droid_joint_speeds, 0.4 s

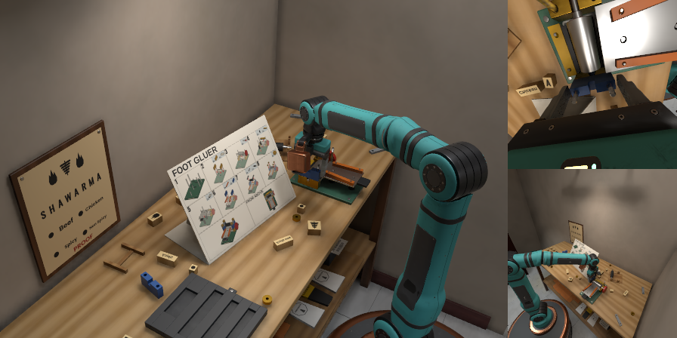R joints 30 -5 111 0 74 -120, 522 -267 81, 0 0 -100, -100 0 0, 86. Base. Camera -43 1081 1110, 41 -70 -58, -86 -51 2

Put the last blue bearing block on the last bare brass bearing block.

[0.00, -0.01, -0.08, 0.00, 0.09, 0.00, 0.22, 0.000, 0.000, 0.000]
